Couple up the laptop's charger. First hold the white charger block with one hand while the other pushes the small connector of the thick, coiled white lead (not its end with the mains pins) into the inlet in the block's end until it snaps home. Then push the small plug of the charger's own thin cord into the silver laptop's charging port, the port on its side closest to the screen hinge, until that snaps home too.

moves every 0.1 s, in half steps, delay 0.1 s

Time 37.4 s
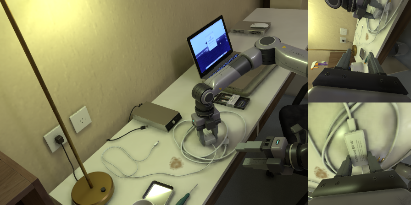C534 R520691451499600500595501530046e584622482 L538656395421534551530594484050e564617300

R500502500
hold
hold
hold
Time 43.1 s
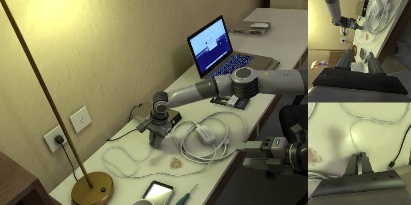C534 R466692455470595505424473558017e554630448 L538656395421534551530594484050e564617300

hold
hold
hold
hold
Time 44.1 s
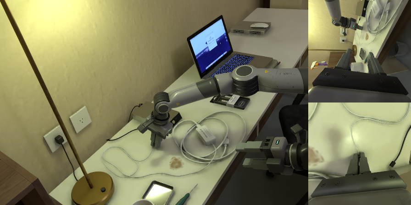C534 R468692453469595506424472558009e555630450 L538656395421534551530594484050e564617300

R551504457 L500500500
R552504458
R552504458
R537504469
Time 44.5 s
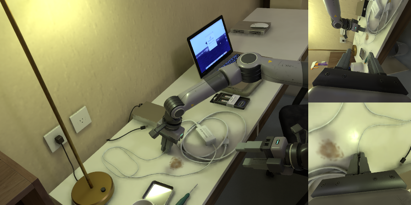C534 R480691443468595506424471558009e564624464 L538656395421534551530594484050e564617300

R516504485
hold
hold
R503502500500500500510
R500502500500500497508
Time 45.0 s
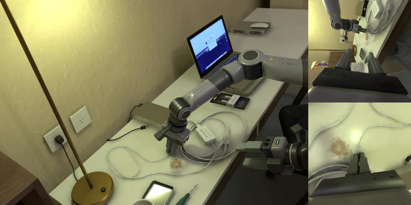C534 R482691441469595506424472558009e564624465 L538656395421534551530594484050e564617300

R500500500498502490500
R500500497498502482500
R499502499498502473500
R499504499496502469500
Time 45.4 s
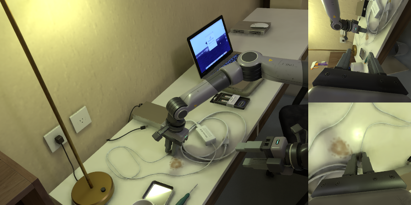C534 R482692441476597505422478559018e562624462 L538656395421534551530594484050e564617300

R497506497494502468500
R498508496496500469500
R498508496498500482500
hold
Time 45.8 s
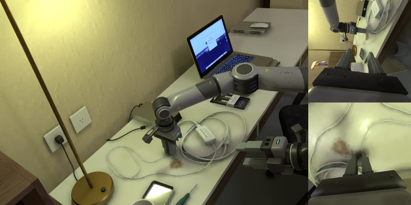C534 R482692441500600503420498560017e553627446 L538656395421534551530594484050e564617300

hold
hold
R500502497497500500510
R499494499497504500500
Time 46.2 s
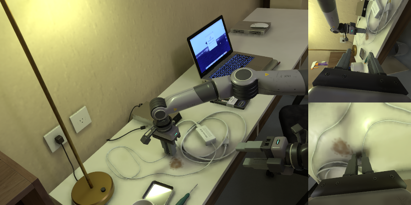C534 R482692441502600504420499561017e552628443 L538656395421534551530594484050e564617300

R497492500499518501500
R494494503499530504500
R495502506499536504500
R496508507497536503500
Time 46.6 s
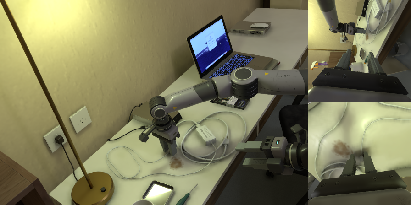C534 R482691441501600502428500570027e552627444 L538656395421534551530594484050e564617300

R497510503499524501500
R499510501499510501500
R500508500
hold
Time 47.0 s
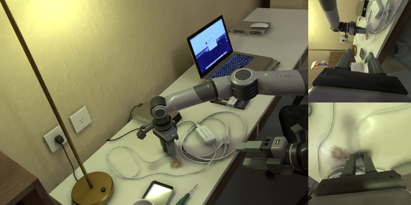C534 R481693442500600500442500581027e553629444 L538656395421534551530594484050e564617300

hold
hold
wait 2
R499502501
hold
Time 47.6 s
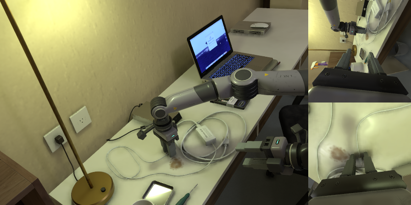C534 R481693442500600500442500581027e553629444 L538656395421534551530594484050e564617300

hold
hold
R501500499500500500473
hold
hold
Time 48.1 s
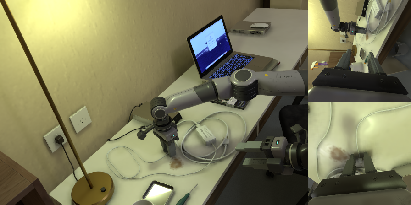C534 R481693442500600500442500581027e553629444 L538656395421534551530594484050e564617300

hold
hold
hold
hold
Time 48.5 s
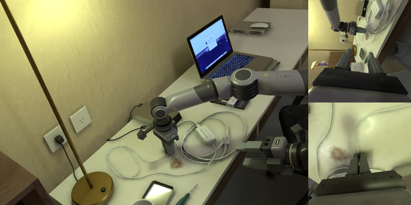C534 R481693442500600500442500581008e553629444 L538656395421534551530594484050e564617300

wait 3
R500482500
R499460501
R503440508
R512434519501500501500
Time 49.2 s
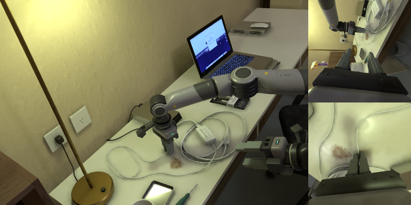C534 R481689442500600500442500581008e553627445 L538656395421534551530594484050e564617300

R527442544504498501500
R541460568506494503500
R549476583504494504500
R552484589506494505500
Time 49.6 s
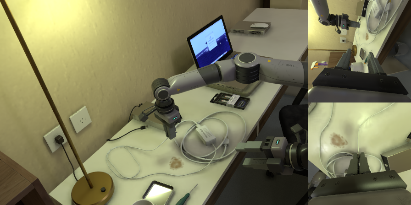C534 R486678451498600503440497580008e559620457 L538656395421534551530594484050e564617300

R553488590506494505500
R552490589507494504500
R552494589506494503500e563496553
R552498586504494504500e561500549
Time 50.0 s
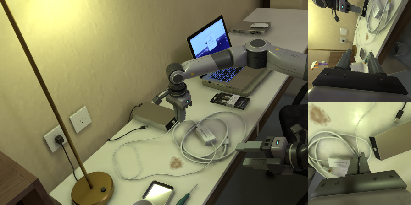C534 R497674470493600507437490577008e573618473 L538656395421534551530594484050e564617300

R552500586506494505500e567504545
R552502586507494504500
R550508584507494504500
R550512584506494505500
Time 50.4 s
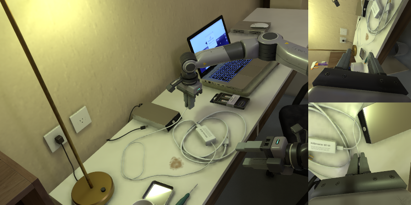C534 R508674489489599511434484573008e586619483 L538656395421534551530594484050e564617300

R549514583506494505500
R547516582506494505500
R548518580506494505500
R547518579506496505500
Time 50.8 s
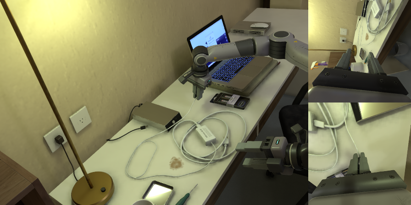C534 R518677507485598515431478569008e598622489 L538656395421534551530594484050e564617300

R547520579507496504500
R546520577506494503500
R538516565504494504500
R526510546
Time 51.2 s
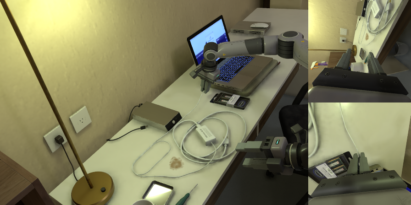C534 R528681524481596519429473566008e607625491 L538656395421534551530594484050e564617300

R514504524
R505502507501500501500
hold
hold
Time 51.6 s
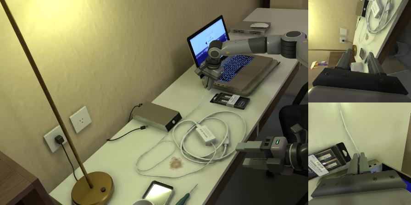C534 R532683531479596520429471564008e610625492 L538656395421534551530594484050e564617300

hold
hold
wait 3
R490502510
R483506525
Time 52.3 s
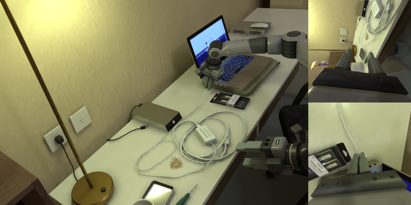C534 R532683531479596521429470564008e610625492 L538656395421534551530594484050e564617300

R476510535
R473510541500502500500
R476508543
R483508542
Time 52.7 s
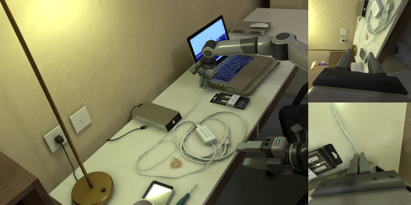C534 R526685538479596520429471565008e600624489 L538656395421534551530594484050e564617300

R491506533501500501500
R497502521
R503500511
R502500504
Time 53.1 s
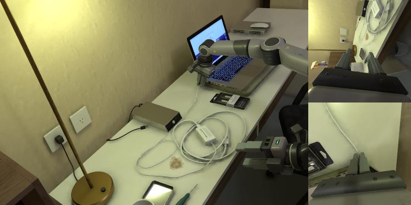C534 R525686544479596520430471565008e590625485 L538656395421534551530594484050e564617300

hold
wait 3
R501500501
hold
hold
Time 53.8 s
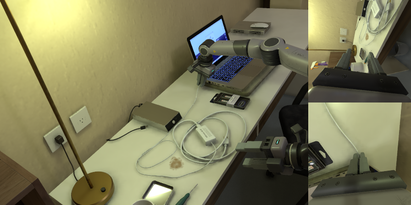C534 R525686544479596521430471565008e590626485 L538656395421534551530594484050e564617300

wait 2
R504502501
R507502501499500501500
R507500504
R504500504499498501500
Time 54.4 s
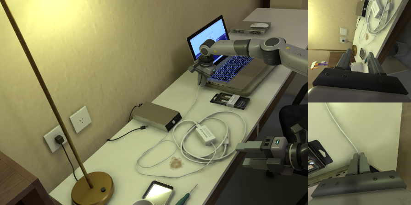C534 R526687545479596520430471565008e591626486 L538656395421534551530594484050e564617300

R506500505
R506500505
R506500505
R506502508
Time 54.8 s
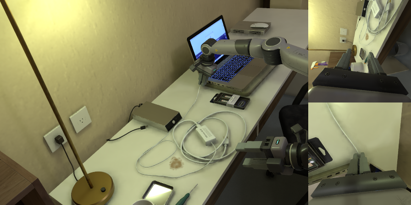C534 R527686546478596519429471564008e591626486 L538656395421534551530594484050e564617300

hold
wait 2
R506502505
R507502507
R510500510
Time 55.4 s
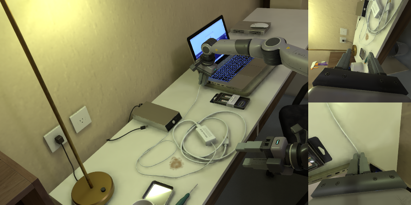C534 R527686546478596519429471564008e591626486 L538656395421534551530594484050e564617300

R510502510
R510502510
hold
hold
R510504510510502507500
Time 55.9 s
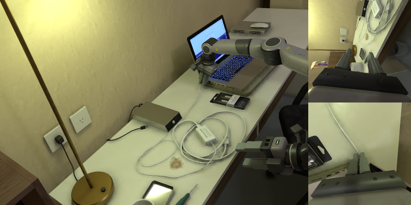C534 R528686546477596519429470564008e591626486 L538656395421534551530594484050e564617300

R510506512520504516500
R512506511524502522500
R510506510522502520500
R509506508521502519500
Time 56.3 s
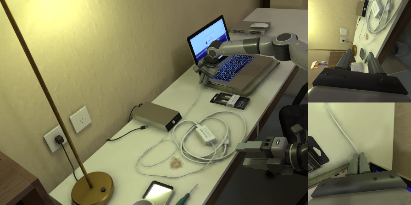C534 R527686547467590529434456560008e604625490 L538656395421534551530594484050e564617300

R509506508513502512500
R510506507503502503500
R510506507491502489500
R510506507484502479500
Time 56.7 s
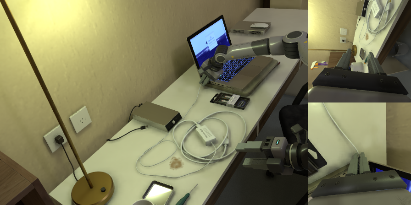C534 R527686547458583537439444556008e613626492 L538656395421534551530594484050e564617300

R510506507479502475500
R510504507478502474500
R509502505481502477500
R507502504489502485500
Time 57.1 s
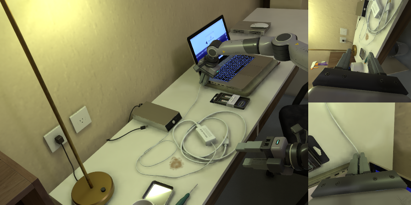C534 R528686547471593524432462563008e599625489 L538656395421534551530594484050e564617300

R509502505e477496492
R509502508509502505500
R509506508518502513500
R510506507522502520500
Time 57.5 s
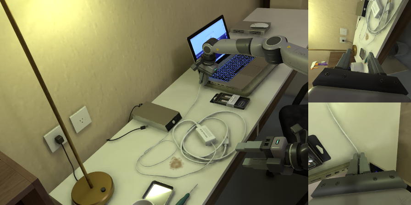C534 R528686547475594521430467564008e595625487 L538656395421534551531594484050e564616300

R509506508524502522500
R509506508522502520500
R510506507513502512500e540512504
R510506507503502503500e513508501
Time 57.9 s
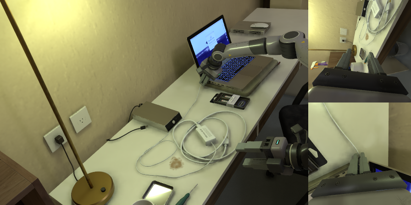C534 R528686547460584536438446557008e611626492 L538656395421534551530594484050e564617300

R510506507493502490500
R510506507484502479500
R510506507479502475500
R509504505478502474500
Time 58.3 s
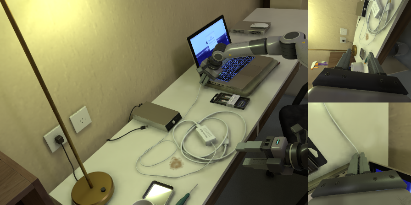C534 R528686547463587532436451559008e608626491 L538656395421534551530594484050e564617300

R510502504479502475500
R507500504488500483500
hold
R510502507507502504500
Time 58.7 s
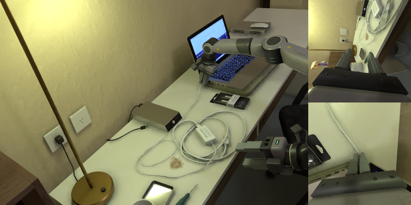C534 R528686547477595519430470564008e592625486 L538656395421534551530594484050e564617300

R510506507518502513500
R510506507522502520500
R510506507524502522500
R509506508521502522500
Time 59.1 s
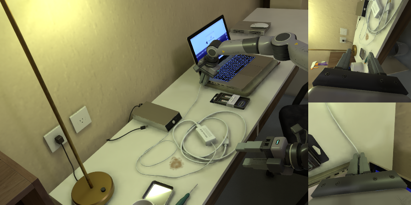C534 R528686547468590528433457561008e603625490 L538656395421534551530594484050e564617300

R509506505513502515500
R509506505504504504500
R510508507494504492500
R510508507485502481500
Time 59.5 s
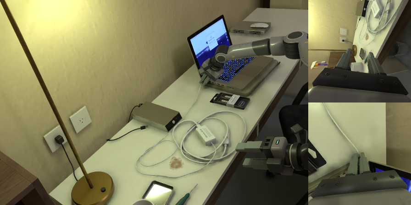C534 R528686547457582537439443556008e613627492 L538656395421534551530594484050e564617300

R512506505479502475500
R510504504478502474500
R510502504479502473500
R507500504485500481500
